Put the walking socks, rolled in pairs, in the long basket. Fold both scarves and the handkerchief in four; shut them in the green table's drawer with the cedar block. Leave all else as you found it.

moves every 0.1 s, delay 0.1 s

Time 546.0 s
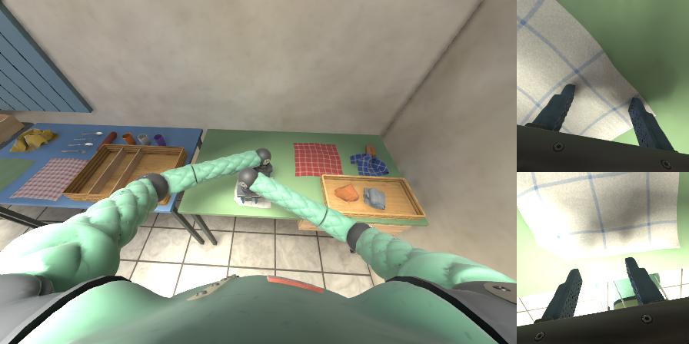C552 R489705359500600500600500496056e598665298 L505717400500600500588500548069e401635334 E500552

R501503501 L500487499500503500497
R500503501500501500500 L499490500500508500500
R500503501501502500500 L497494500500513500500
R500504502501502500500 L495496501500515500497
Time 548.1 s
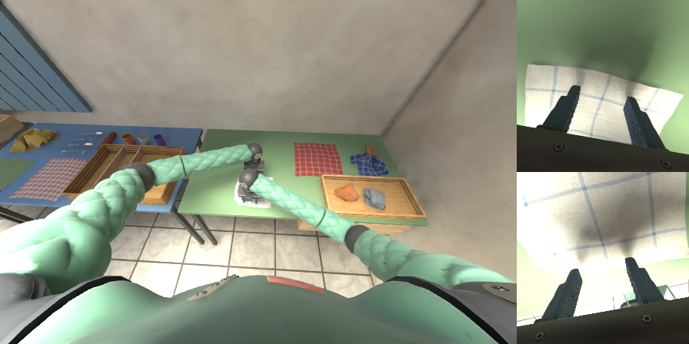C553 R489711362500600500599500489056e597666296 L495712404500600500599500489056e392625337 E500552

R502506501501500499500 L502505501
R503507501 L502506501
R503507501 L502505500
R502506501 L502503500
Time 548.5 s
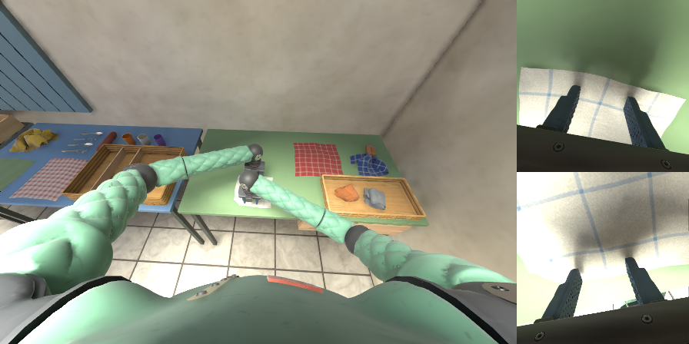C553 R490715363501600500599499489056e597666295 L495715405500600500599500489056e394626337 E500552

R501504500 L502502500
hold
hold
L500499499
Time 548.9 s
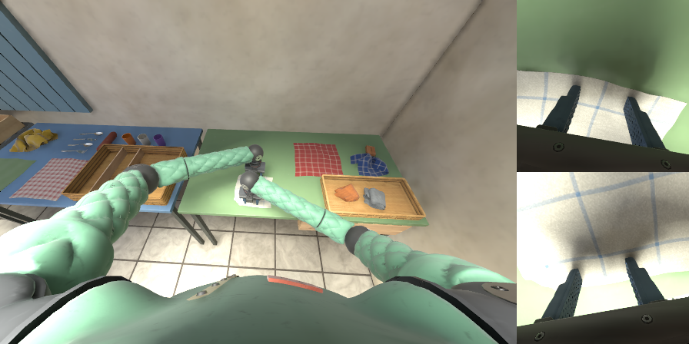C553 R490716363501600501599499489056e597666295 L496716405500600500599500489056e395626337 E500552

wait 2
R501500500 L500499499
R501501500 L500501499
R500502499 L500502499
R500502499500501500500 L501501499
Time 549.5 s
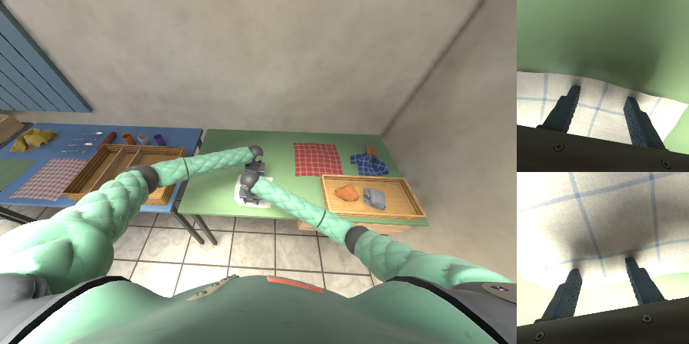C553 R490717363500600501599500489055e597667295 L495717405500600500599500489056e395627337 E500552

L501502499
R500502499500500500500
hold
L500501499
hold
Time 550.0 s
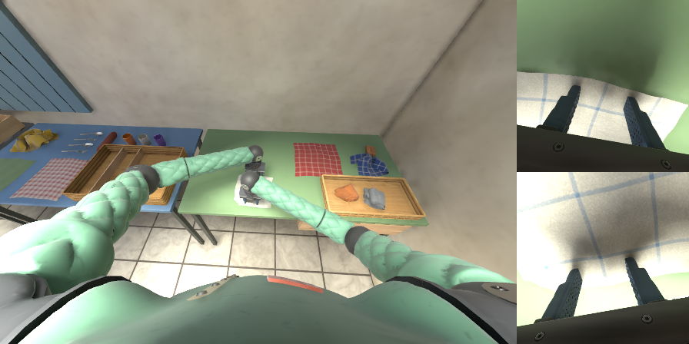C552 R490717364500600500599500489055e597667296 L496717406500600500599500488056e395627338 E500552

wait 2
R501501499500500500493 L500501499500499500493
hold
L500501498500500500500
R500501498
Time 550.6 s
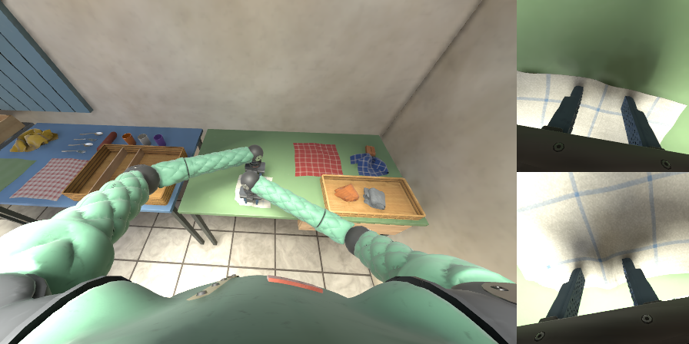C552 R491717364500600500599500489049e597667295 L496717406500600500599500489049e395627337 E500552

hold
hold
R500502498500500500493 L500501498500500500493
hold
hold
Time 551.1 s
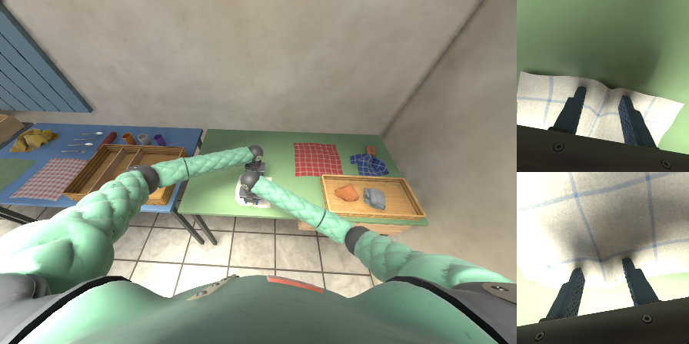C552 R490717364500600500599500489046e597667295 L496717406500600500599500489042e395627337 E500552

L500502498
R500501498500500500493 L500502498500500500493
hold
L500501498
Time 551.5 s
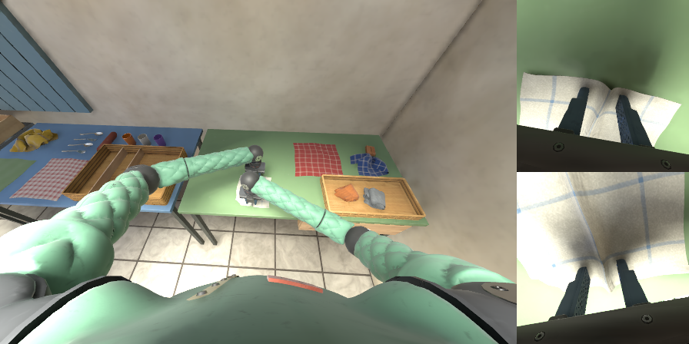C552 R490717363500600500599500488035e597667295 L496717406500600500599500489035e395627337 E500552

R500502498
R500502498500500500493 L500501498500500500492
hold
L500502498
hold
R501501498500500500492 L500501497499500500493
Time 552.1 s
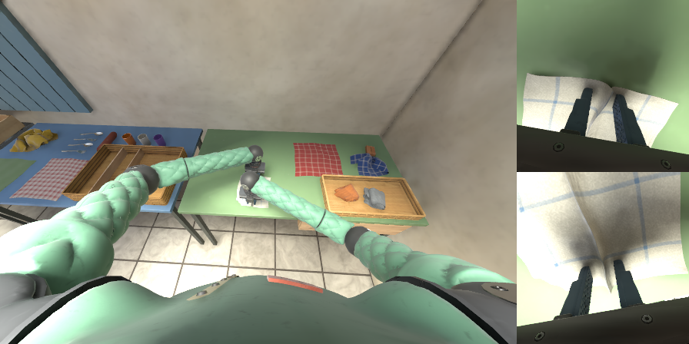C552 R490717363500600500599500488028e597667295 L496717406500600501599500489027e395627337 E500552

hold
R500502498 L500502498
hold
R500502498500500500493 L500501498500500500493
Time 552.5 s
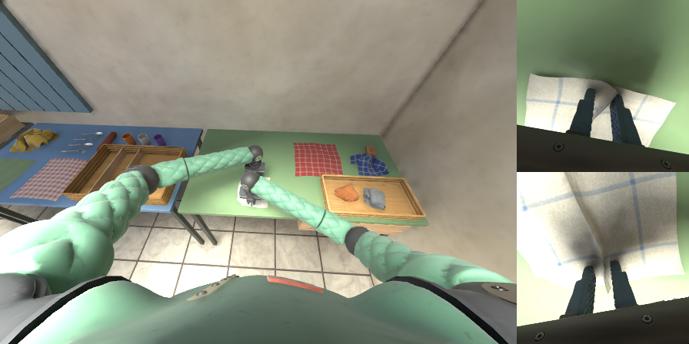C552 R490717363500600500599500488020e597667295 L496717406500600500599500489021e395627337 E500552

hold
L500502498
hold
R500501498501500500493 L500502498500500500493
R500502498501500500493 L500501497500500500493
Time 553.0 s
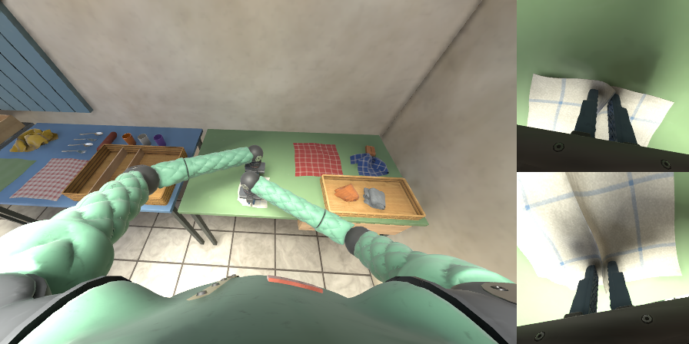C552 R490717363500600501599500488005e597667295 L496717406500600500599500489006e395627337 E500552

R500502498500500500495
L500502498
hold
hold
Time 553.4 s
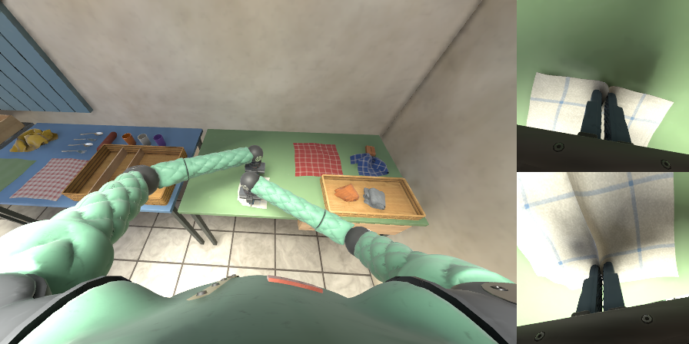C552 R490717363500600501599500488002e597667295 L496717405500600500599500489006e394627337 E500552

hold
hold
L500501498
R500501498
hold
L500502498
R500502498
hold
L500501498
hold
L500502498
hold
hold
hold
hold
R500501498
L500501498
R500502499
L500502498
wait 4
R501501498
L500501498
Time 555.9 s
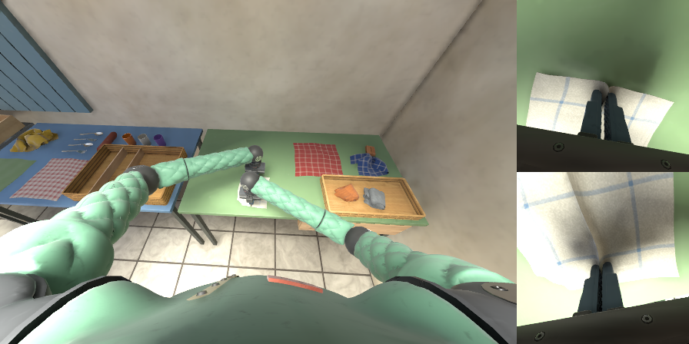C552 R490717363500600500599500488002e597667295 L496717406500600500599500489006e395627337 E500552

R500502499
hold
L500502498
hold
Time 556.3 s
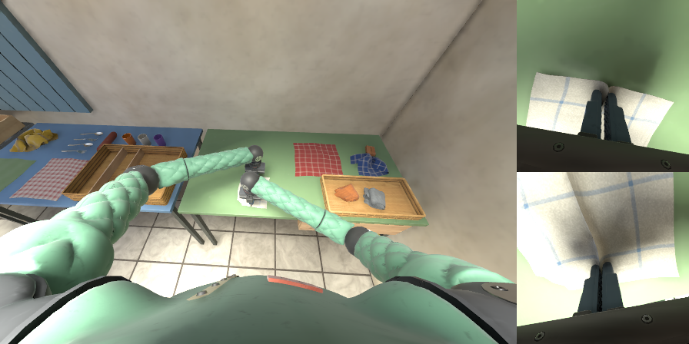C552 R490717363500600501599500488002e597667295 L496717406500600500599500489006e394627337 E500552

hold
hold
hold
R500501498
hold
L500501498
R500502499
hold
L500502498
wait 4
R500501499
hold
L500501498
R500502498
L500502498
hold
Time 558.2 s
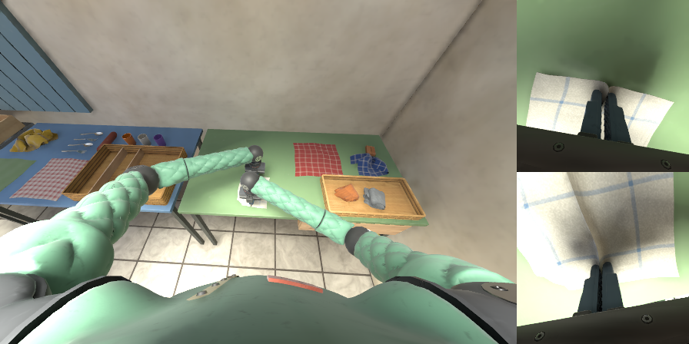C552 R490717363500600501599500488002e597667295 L496717405500600500599500489006e394627337 E500552

R500501498
L500501497
R500502498
hold
hold
hold
R500501498
L500500498
R500500498
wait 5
R501499498 L500499498
R501498499 L500498498
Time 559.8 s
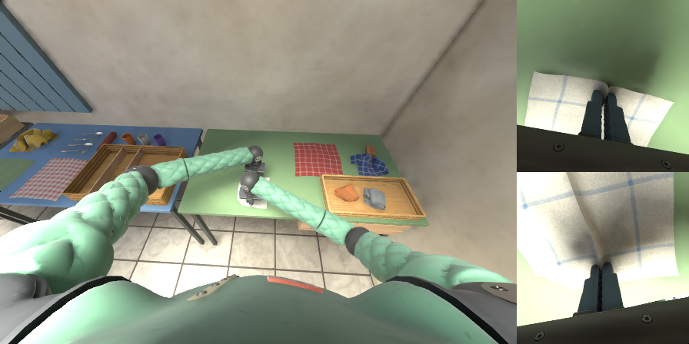C552 R490717363500600501599500488002e597667294 L496717405500600500599500489005e394627336 E500552

R500498499 L500498498500500501495
R500497499 L500497499
L500497499500500500500
R500497499 L500496499
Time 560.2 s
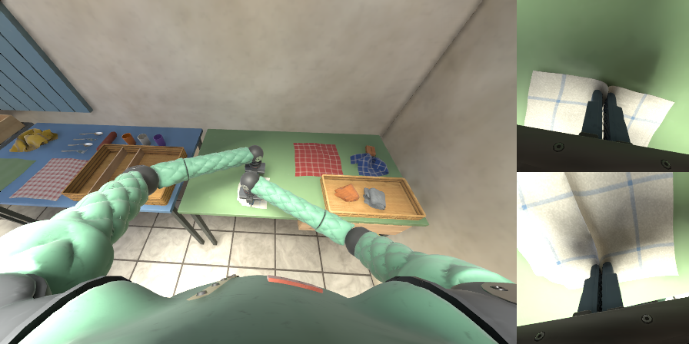C553 R490716362500600501599500488002e597667294 L495716405500600500599500489002e394627336 E500552

R500497499
R500497499 L501497499
hold
hold
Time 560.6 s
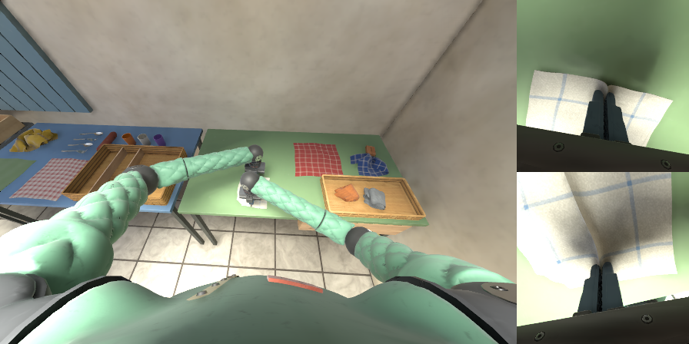C553 R490716362500600501599500488002e597667294 L496716405500600500599500489002e394627337 E500552

hold
R501496499 L500496499
R501492499 L500492499
R501489499 L500489499
R500487499 L500486499
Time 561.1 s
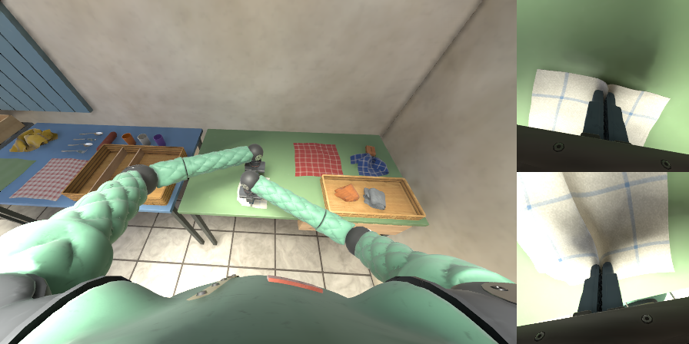C553 R491713362500600501599500488002e597667295 L495713404500600500599500489002e393626337 E500552

R500484499 L500484499
R501483499 L500483499
R501482499499499500500 L500482499500501500500
R501482500 L500482500
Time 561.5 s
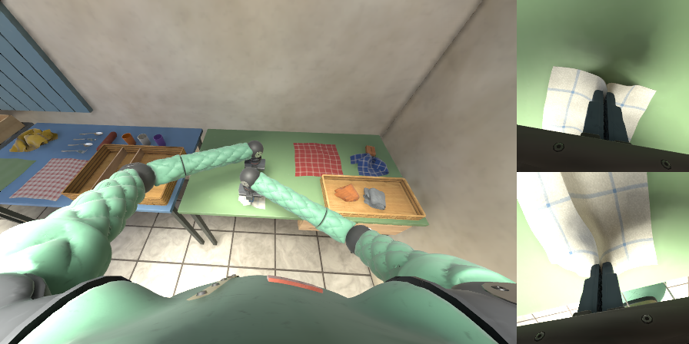C553 R491707362500600500599500489002e598666296 L495707404500600500599500489002e391624338 E500552

R500482499 L499482499
R499482498 L499482498500499500500e499492505
R499482497500499499500 L498482497
R499483497 L497482497500499500500
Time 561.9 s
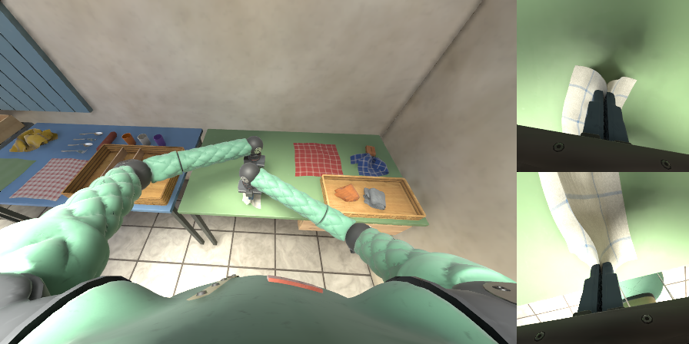C553 R490699362500600500599500490002e597665298 L495699404500600500599500489002e389621339 E500552

R498484496500499500500 L497483496
R498484495500499500500 L496484496500499500500
R498485494500498500500e499495508 L495485494500498500500
R497486493500497500500 L494486493499497500500
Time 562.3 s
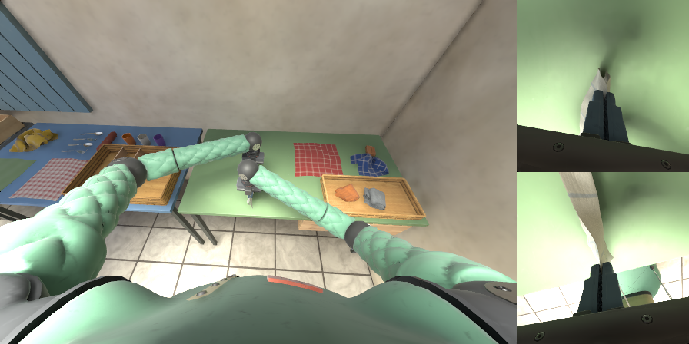C553 R489693360501600500600499492002e597664300 L493693403500600500600500491002e385619338 E500552

R496488493500497500500 L493488493499497500500
R495490493500498500500 L492490493500498500500
R496492494 L493492494
R498494495500499500500 L496494495500499500500
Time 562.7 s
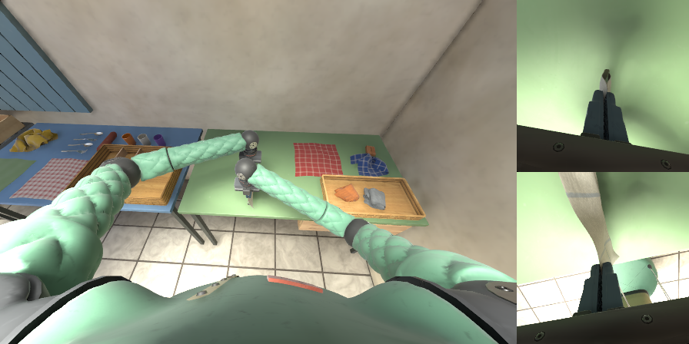C553 R488689358501600500600499495002e596664301 L490689400500600500600500494002e381617337 E500552

R499496497 L498496497
L500498498
hold
hold
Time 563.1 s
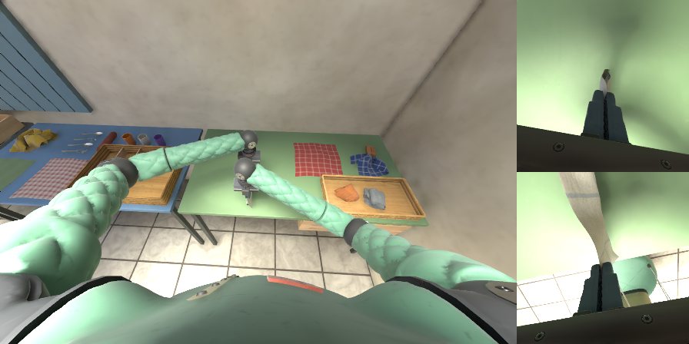C553 R487688357501600500600499495002e596663301 L489689400500600500600500495002e381617336 E500552

hold
hold
hold
hold
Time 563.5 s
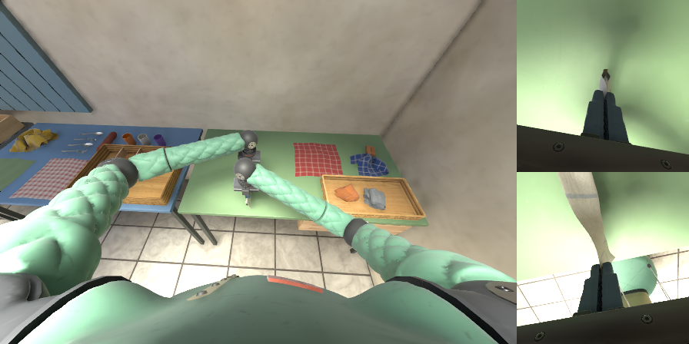C553 R487688357501600500600499495002e596664301 L489689400500600500600500495002e381617336 E500552

B500501500
B500506500
B500514500
B500524499
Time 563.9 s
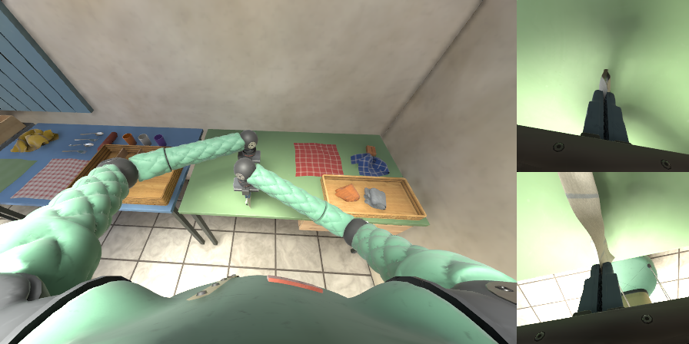C553 R486688357500600500600500495002e594664301 L488689400500600500600500495002e379617336 E500552

B499532499
B499540500
B499547500
B500551499
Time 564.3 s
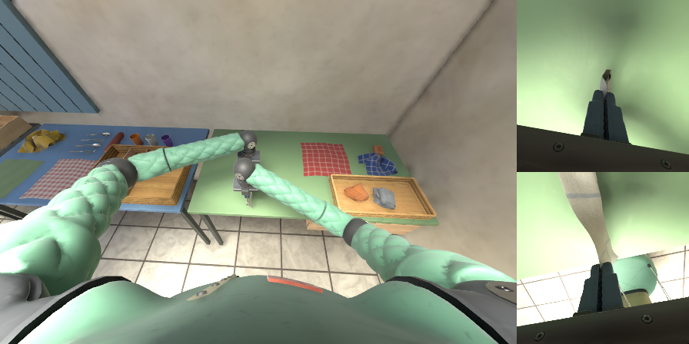C553 R486688357500600500600500495002e596664301 L488689400500600500600500495002e381617336 E500552

B500554499
B499554500
B499553500
B499552500
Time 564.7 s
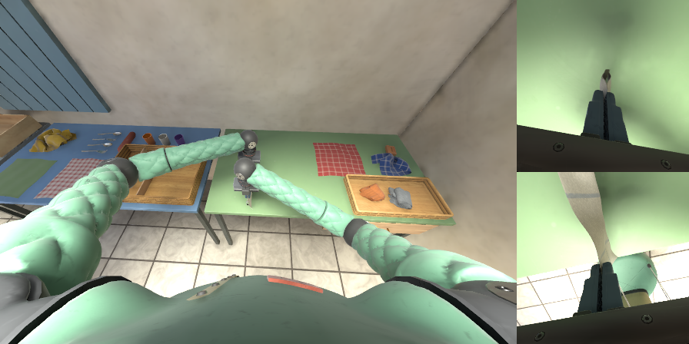C553 R487689357501600500600499495002e596663301 L489689400500600500600500495002e381617336 E500552

B500548500
B500541500
B500533500
B499525500
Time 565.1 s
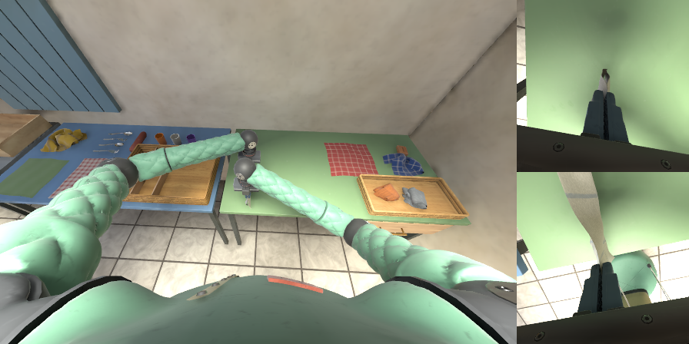C553 R488689357501600500600499495002e598663301 L490689400501600500600499495002e383617337 E500552

B499516500
hold
hold
hold
